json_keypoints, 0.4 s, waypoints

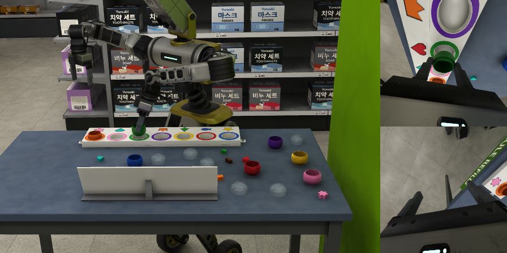R 331 -330 173, 1 0 -100, 4 100 0, 110. L 369 69 69, 21 -27 -94, 79 62 0, 52. Base. Camera 1517 1392 779, -68 -63 -38, -67 74 -2
{"right": {"points": [329.9, -330.1, 293.0, 327.7, -395.4, 173.2, 333.4, -265.5, 172.9]}, "left": {"points": [343.6, 101.1, 182.3, 397.1, 91.2, 69.3, 340.1, 46.5, 69.5]}, "base": [0.0, 0.0, 0.000]}

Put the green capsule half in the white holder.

{"right": {"points": [329.9, -330.1, 293.0, 327.8, -395.3, 173.1, 333.3, -265.4, 172.8]}, "left": {"points": [343.6, 100.9, 157.3, 395.7, 90.0, 44.3, 341.3, 47.4, 44.5]}, "base": [-0.1, 0.0, 0.000]}
